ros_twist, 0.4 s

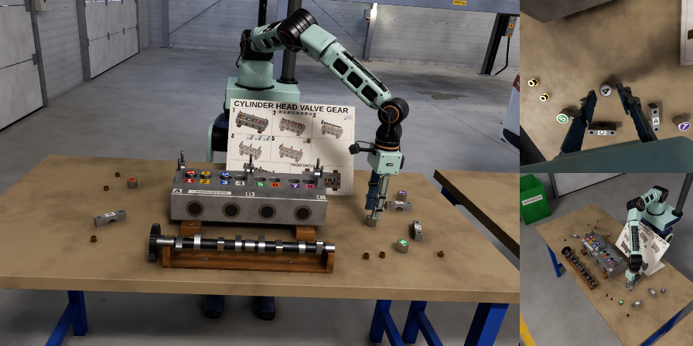R 559 338 856, 0 0 -100, -100 0 0, 48. Base. Camera 1583 -66 1387, -92 7 -39, 4 100 7

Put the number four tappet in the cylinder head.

twist: {linear: {x: 0.001, y: 0.002, z: -0.013}, angular: {x: 0.00, y: 0.00, z: 0.00}}
gripper: {position: 0.048}
cmd_vel: {linear: {x: 0.000, y: 0.000}, angular: {z: 0.000}}
